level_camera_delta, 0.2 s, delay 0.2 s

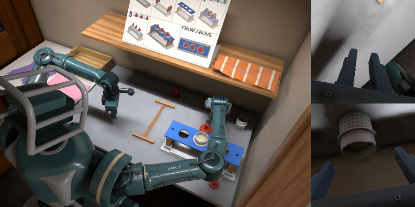R 333 902 815, 22 77 59, -94 0 35, 94. L -170 877 737, 0 100 0, -2 0 -100, 20. Base. Camera 1012, 2 73 68, 100 -3 0

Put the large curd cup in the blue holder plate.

R519507532501511499500 L500500500500500500500 B500500500
